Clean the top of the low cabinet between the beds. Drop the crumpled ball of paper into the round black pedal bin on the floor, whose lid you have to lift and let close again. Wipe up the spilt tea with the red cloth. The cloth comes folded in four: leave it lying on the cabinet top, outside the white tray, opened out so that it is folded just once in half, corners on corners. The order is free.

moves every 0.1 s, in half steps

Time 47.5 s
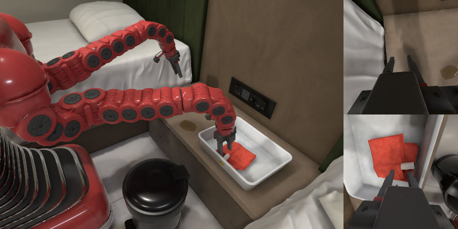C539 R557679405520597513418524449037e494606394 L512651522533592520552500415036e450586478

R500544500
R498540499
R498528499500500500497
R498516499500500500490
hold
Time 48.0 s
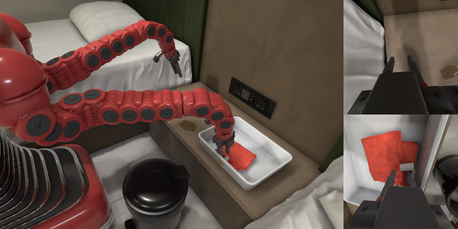C539 R557684405520597513417524449026e494609393 L512651522533592520552499415036e450586478

R499514502500500500507
hold
hold
R497516498
hold
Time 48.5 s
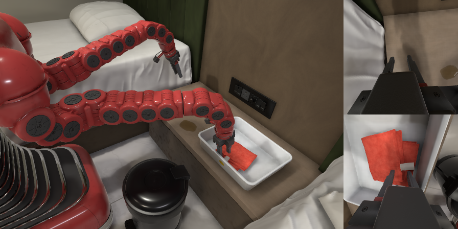C539 R557683405520597512418524449035e494609394 L512651523533592520552499415036e450586478

hold
R497510498
R497504498
R497498498
R497492498500500500490
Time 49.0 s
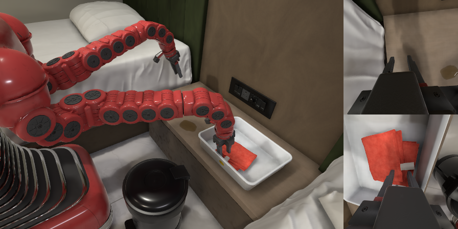C539 R557683405520597513417524449036e494609394 L512651523533592520552499415036e450586478

R498492499501500498490
R500494500501500498490
R502496501500500500490
R502498501500500500490
R502498501500500500490
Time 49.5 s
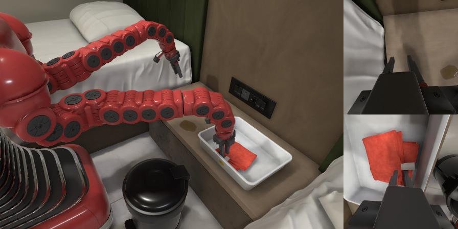C539 R558683405520597513418524449014e494609394 L512651522533592520552500415036e450586478

R502500501500500500492
R502498501500500500493
R502500501
R502498501500500500495
hold
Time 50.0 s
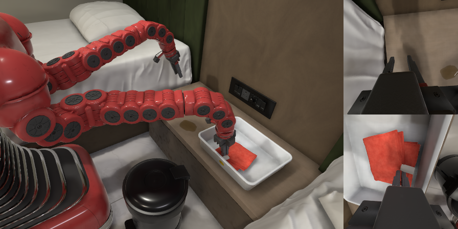C539 R558683405520597513417524449003e495609394 L512651523533592520552500415036e450586478

hold
hold
L498498499501500498500
L499494502
L501486508504500498500
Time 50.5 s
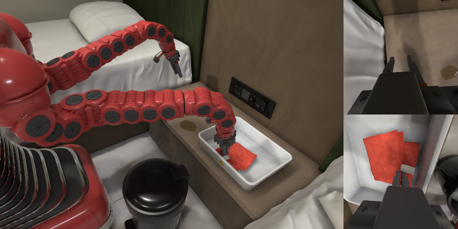C539 R558683405520597513418524449003e495609394 L512651523534592520552500415036e450585477

L507474517507502497500
L511460530511502495500
L514446539515502493500
L516434543517502493500
L517424549520502492500e495488524
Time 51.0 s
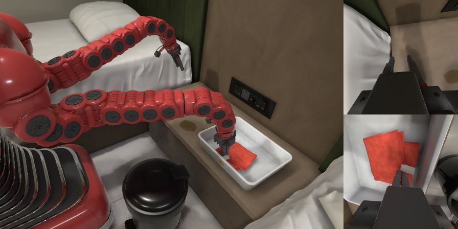C539 R558683406520597513418524449003e495609394 L515642529537589528551505414036e450584480

L518416550521504491500e490490527
L518412547523504489500e487492528
L515412540524506487500e487492528
L514412532524506487500e481494523
L511416523521508488500e476498520
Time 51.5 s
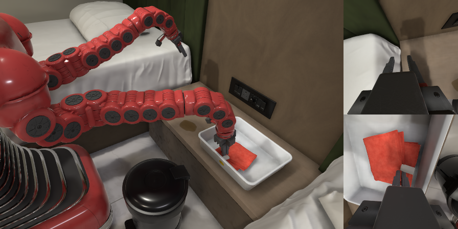C539 R558683406520597513418524449003e495609394 L518624538544580540549516414036e448582485

L506426512518508488500e472500519
L503432502516510487500e472498519
L499442494514510488500e468506517
L495450489513510489500e469506512
L494456484510510490500e471506509
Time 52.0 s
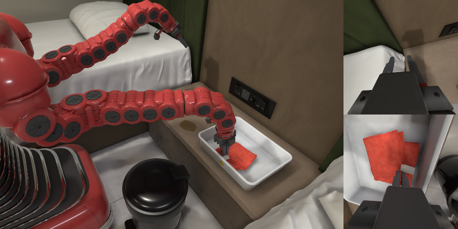C539 R558683406520597513418524449003e495609394 L519612538552572546545522414036e442583488

L493464483506508492500e473504507
L493470483505506493500e478504504
L493476485503506495500e479502505
L495484489502504497500e489500502
L497490493e490500503
